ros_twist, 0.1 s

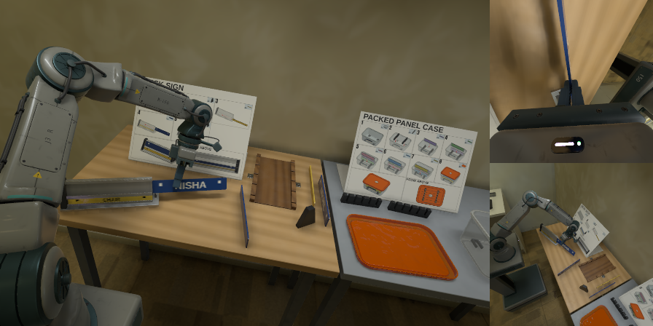R 524 -89 915, -40 15 -90, -89 -31 34, 3. Camera -141 -299 1496, 82 2 -57, 12 -98 14

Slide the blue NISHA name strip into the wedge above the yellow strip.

twist: {linear: {x: -0.022, y: 0.066, z: 0.005}, angular: {x: 0.00, y: 0.00, z: 0.00}}
gripper: {position: 0.000}
